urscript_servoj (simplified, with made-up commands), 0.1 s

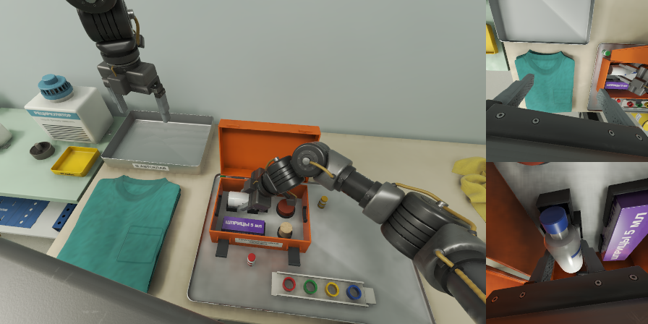R joints 58 -1 -75 72 -62 -21 41, 490 137 45, 2 51 -86, -97 -19 -14, 45. L joints -47 134 46 106 -71 24 143, 495 395 321, 0 0 -100, 0 -100 0, 110. Torso joints 776. Base. Camera 124 24 688, 61 19 -77, 30 -95 0
right: servoj([1.0081, -0.0111, -1.3144, 1.2529, -1.0763, -0.3705, 0.7078])
right: rq_move(150)
left: servoj([-0.8253, 2.3414, 0.7967, 1.8538, -1.2467, 0.4205, 2.4956])
left: rq_move(0)
set_torso([0.776])
set_base([0.000, 0.000, 0.0000])

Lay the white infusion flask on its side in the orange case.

right: servoj([0.9946, -0.0115, -1.3228, 1.2378, -1.0552, -0.3709, 0.6859])
right: rq_move(158)
left: servoj([-0.8249, 2.3412, 0.7969, 1.8547, -1.2468, 0.4202, 2.4963])
set_base([0.000, 0.000, 0.0001])
